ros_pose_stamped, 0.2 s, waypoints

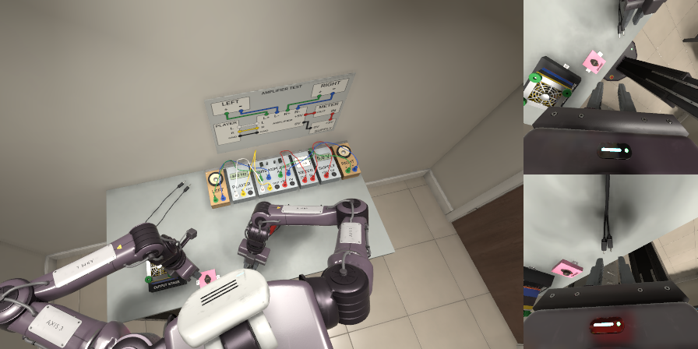R 272 -47 871, -35 27 -90, -62 -78 0, 27. L 279 138 1046, -20 -21 -96, -81 -52 29, 27. Base. Camera 69 -29 2067, 43 -13 -89, -28 -96 0
right_pose: {position: {x: 0.2724, y: -0.0474, z: 0.8708}, orientation: {x: -0.920, y: 0.321, z: 0.214, w: 0.073}}
right_gripper: {position: 0.0267}
left_pose: {position: {x: 0.2789, y: 0.1376, z: 1.0464}, orientation: {x: 0.870, y: -0.469, z: -0.039, w: 0.144}}
left_gripper: {position: 0.0267}
base: {forward: 0.0000, left: 0.0000, turn_left: 0.000}

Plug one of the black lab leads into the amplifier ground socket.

right_pose: {position: {x: 0.2724, y: -0.0480, z: 0.8705}, orientation: {x: -0.920, y: 0.320, z: 0.214, w: 0.073}}
left_pose: {position: {x: 0.2790, y: 0.1374, z: 1.0463}, orientation: {x: 0.870, y: -0.469, z: -0.039, w: 0.144}}
base: {forward: -0.0001, left: -0.0001, turn_left: 0.000}
